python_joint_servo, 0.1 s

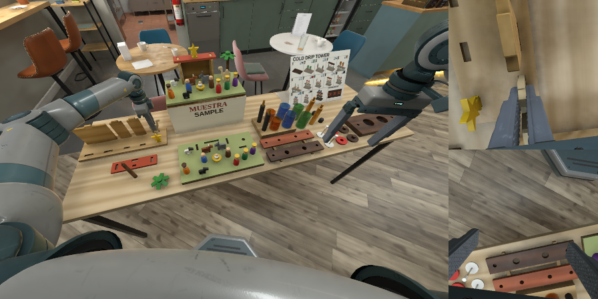R joints 91 65 -74 122 100 -104 59, 479 -352 280, 0 0 -100, 0 100 0, 128. L joints 70 50 -73 73 -103 87 132, 681 460 56, 0 0 -100, 93 36 0, 9. Torso joints 662. Base. Camera 129 8 639, 60 7 -80, 11 -99 0
right.servo_j([1.595, 1.131, -1.286, 2.138, 1.746, -1.821, 1.030])
right.gripper.move(0.128)
left.servo_j([1.214, 0.878, -1.278, 1.269, -1.794, 1.515, 2.308])
left.gripper.move(0.009)
torso.move(0.662)
base.move(0.000, 0.000, 0.000)

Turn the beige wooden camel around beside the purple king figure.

right.servo_j([1.598, 1.131, -1.285, 2.138, 1.749, -1.823, 1.031])
left.servo_j([1.268, 0.897, -1.289, 1.307, -1.767, 1.560, 2.311])
left.gripper.move(0.000)
torso.move(0.661)
